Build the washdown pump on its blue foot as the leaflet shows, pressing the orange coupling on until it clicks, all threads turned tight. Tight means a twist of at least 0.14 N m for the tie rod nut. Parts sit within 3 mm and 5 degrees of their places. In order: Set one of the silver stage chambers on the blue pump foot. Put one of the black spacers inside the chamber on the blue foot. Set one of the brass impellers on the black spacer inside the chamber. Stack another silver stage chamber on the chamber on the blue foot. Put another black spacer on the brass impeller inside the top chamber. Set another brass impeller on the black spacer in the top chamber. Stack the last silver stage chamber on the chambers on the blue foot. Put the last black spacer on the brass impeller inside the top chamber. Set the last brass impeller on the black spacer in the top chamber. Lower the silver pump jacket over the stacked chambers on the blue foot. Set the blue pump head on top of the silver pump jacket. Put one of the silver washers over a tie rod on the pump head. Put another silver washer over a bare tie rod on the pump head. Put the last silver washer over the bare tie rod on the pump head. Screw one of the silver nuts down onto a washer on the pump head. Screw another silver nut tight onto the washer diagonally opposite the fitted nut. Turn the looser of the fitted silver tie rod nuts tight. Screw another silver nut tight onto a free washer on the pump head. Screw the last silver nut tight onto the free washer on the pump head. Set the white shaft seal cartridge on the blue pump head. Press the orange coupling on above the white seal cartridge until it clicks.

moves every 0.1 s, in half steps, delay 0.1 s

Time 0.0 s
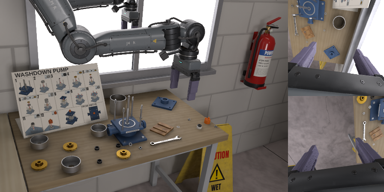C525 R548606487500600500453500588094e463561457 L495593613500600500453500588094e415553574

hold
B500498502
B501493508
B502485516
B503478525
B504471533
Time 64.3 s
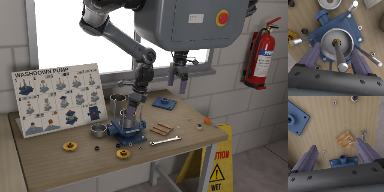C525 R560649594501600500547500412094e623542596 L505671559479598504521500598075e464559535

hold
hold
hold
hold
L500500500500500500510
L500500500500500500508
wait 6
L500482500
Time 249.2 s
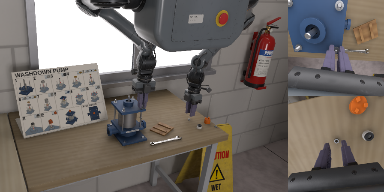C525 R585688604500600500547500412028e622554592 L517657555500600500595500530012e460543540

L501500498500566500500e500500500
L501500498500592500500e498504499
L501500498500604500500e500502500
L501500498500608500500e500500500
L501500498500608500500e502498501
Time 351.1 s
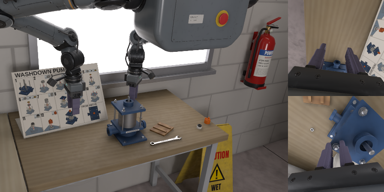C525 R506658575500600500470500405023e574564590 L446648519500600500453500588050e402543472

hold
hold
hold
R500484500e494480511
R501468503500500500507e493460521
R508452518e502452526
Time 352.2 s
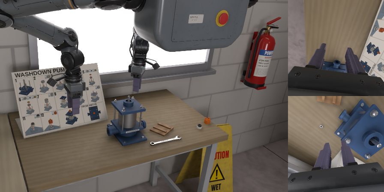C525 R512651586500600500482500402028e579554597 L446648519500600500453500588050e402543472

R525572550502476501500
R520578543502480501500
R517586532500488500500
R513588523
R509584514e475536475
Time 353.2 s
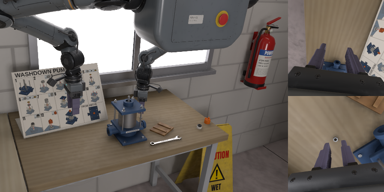C525 R519688600500600500499500400028e572569587 L446648519500600500453500588050e402543472

hold
R502514501
R504528502
R504532500
R503526499
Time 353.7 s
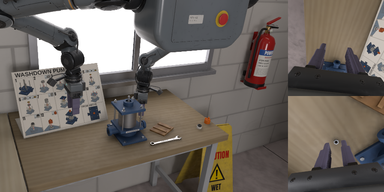C525 R519692600500600500499500400028e570571584 L446648519500600500453500588050e402543472

R502520501
R500516500
R500510500
hold
hold
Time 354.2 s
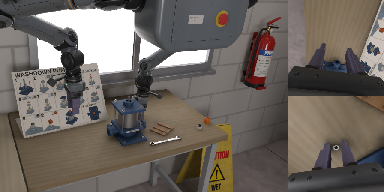C525 R519697600500600500499500400028e568574582 L446648519500600500453500588050e402543472

R500500500500502500482
hold
hold
hold
hold
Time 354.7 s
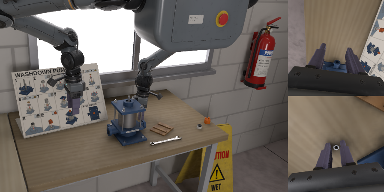C525 R519697600500600500498500400012e568574582 L446648519500600500453500588050e402543472

hold
hold
R500500500500500500497
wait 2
R500480500
R500458500
R501430503
R501412498e541448547
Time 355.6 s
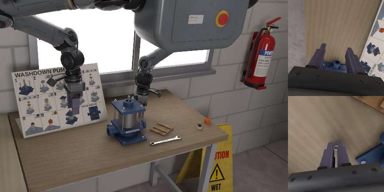C525 R519691600500600500498500400012e573569587 L446648519500600500453500588050e402543471

R497400494
R496400486500494500500
R492414480500468500500
R492430477499438497500
R490444476499416497500
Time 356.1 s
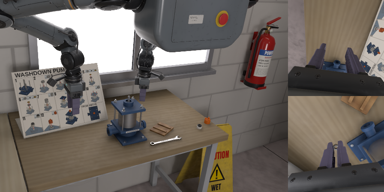C525 R518665597499600500515501401012e580555597 L446648519500600500453500588050e402543471

R488452476500408500500e484450517
R490458472500406500500e481450515
R488460471500404500500
R487464468498404499500
R487466468498406499500
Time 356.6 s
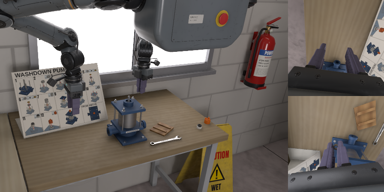C525 R515653589500600500586501449012e576543600 L446648519500600500453500588050e402543472

R486468467500406500500
R487468466500404500500e470458502
R486468463501404498500e466454500
R485470465500406500500e463458496
R484474462498406499500
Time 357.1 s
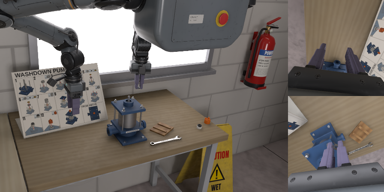C525 R511644580500600500593500537012e567531600 L446648519500600500453500588050e402543472

R483476459500406500500
R484480458500404500500
R483482459500404500500
R484486462500406500500e455468483
R486490463500406500500e456466481
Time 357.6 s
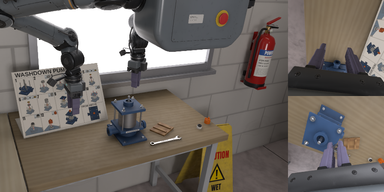C525 R507638569500600500528500596012e557522597 L446648519500600500453500588050e402543472

R485494465500406500500
R484496462498404499500
R483500459498404499500e466502479
R483504459500406500500e467504480
R485506460500406500500e461496475
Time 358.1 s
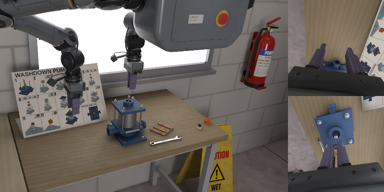C525 R502637558500600500442500581012e546519591 L446649519500600500453500588050e402543471

R484506466500404500500e467498478
R488510471500404500500e480512487
R490512472500410500500e487524491 Le500500500
R486528467500434500500e484540487
R484544462500462500500e483556484
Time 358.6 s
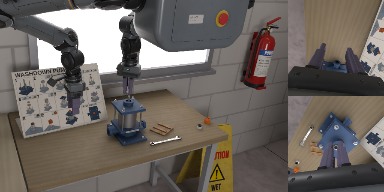C525 R499640549500600500400500508012e539523586 L446648519500600500453500588050e402543472

R490546472500482500500e486556484
R497538489e499546493
R500522500
hold
R500500500
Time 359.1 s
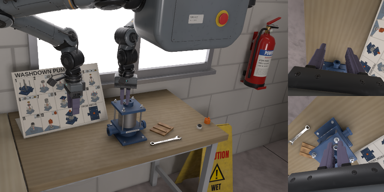C525 R497649544500600500400500496012e538533584 L446648519500600500453500588050e402543472

hold
R500502500
R498510499
R497518496
R497522496
R500520500
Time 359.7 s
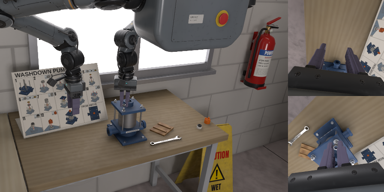C525 R497652544500600500400500496012e538535584 L446648519500600500453500588050e402543472

R502518501
R499516502
R499512502e504516500
R500510500e510518503
hold
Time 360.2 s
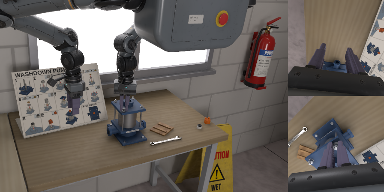C525 R497656544500600500400500496012e538539583 L446649519500600500453500588050e402543472

hold
hold
hold
R500504500500544500500
R500504500499588502500
R500504500499604502500
